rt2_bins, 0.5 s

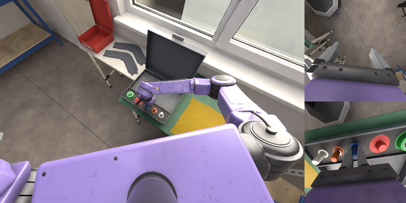R 402 -39 47, 0 0 -100, 72 70 0, 17. L 266 556 347, 0 0 -100, 0 100 0, 94. Base. Head -11 66. Camera 109 -12 762, 40 -8 -91, -20 -98 0

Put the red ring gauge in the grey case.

0 128 128 126 128 128 128 162 128 128 128 128 128 128 0 128 128 128 128 128
